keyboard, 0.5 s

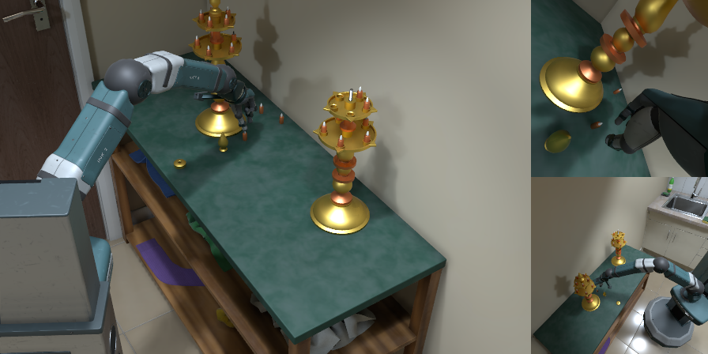R -50 1179 1631, 16 99 -6, 36 0 93, 12, tips 15 28 124, 15 66 126, 6 43 74. Base. Camera 1253, 0 65 76, 100 0 0

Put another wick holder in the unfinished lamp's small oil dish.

> a3 f10 w6 q1 x1
